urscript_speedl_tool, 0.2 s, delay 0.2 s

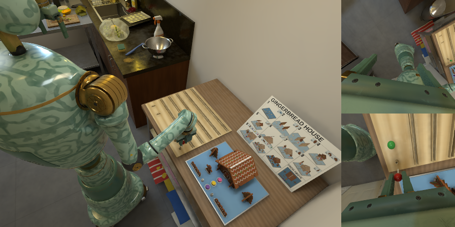R 96 832 486, 0 100 1, 88 -1 47, 21. L -534 422 827, 0 100 0, 96 0 -29, 110. Base. Camera 942, 3 77 64, 100 -3 0

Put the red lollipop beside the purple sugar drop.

speedl(in_tool([-0.217, 0.011, -0.021, 0.00, 0.00, 0.00]), a=5) # right
rq_move(211) # right
speedl(in_tool([0.000, 0.000, 0.000, 0.00, 0.00, 0.00]), a=5) # left
rq_move(0) # left
set_base([0.000, 0.000, 0.00])
